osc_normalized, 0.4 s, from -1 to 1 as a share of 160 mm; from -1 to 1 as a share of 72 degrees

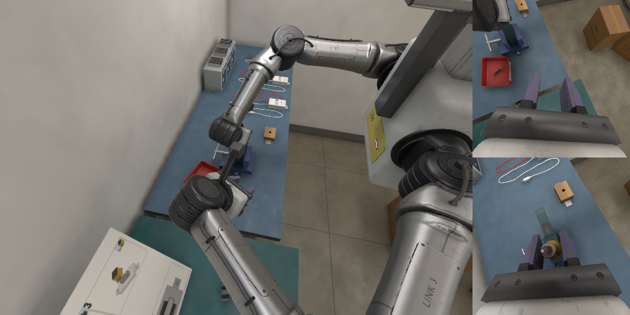R 486 4 168, -14 -73 -67, -98 18 0, 30. L 411 294 279, -31 -68 -67, -91 41 0, 36. Base. Camera 361 558 735, 16 -61 -78, -96 -29 3

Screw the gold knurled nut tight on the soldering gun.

[-0.012, 0.014, -0.001, 0.000, 0.007, -0.615, 1.00, 0.000, 0.000, 0.000, 0.000, 0.000, 0.000, 0.24, 0.000, 0.000, 0.000]
